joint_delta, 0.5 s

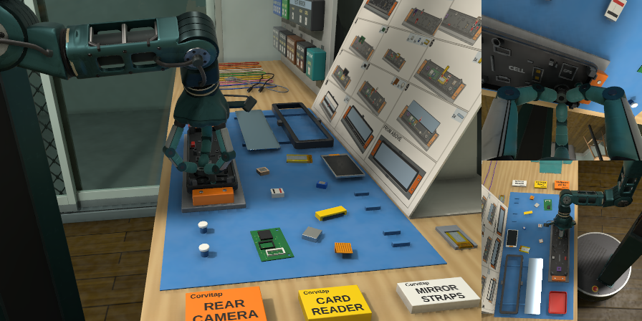R joints -32 -11 103 34 -87 105, 249 168 43, -3 -10 -99, 32 -94 9, 17, tips 0 -18 136, 15 8 136, -14 8 136. Torso joints 811. Base. Camera 594 -423 370, -37 83 -41, 92 40 -2

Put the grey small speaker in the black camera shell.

R501500494502505493485t500505497i495494495m505495497 B500500500
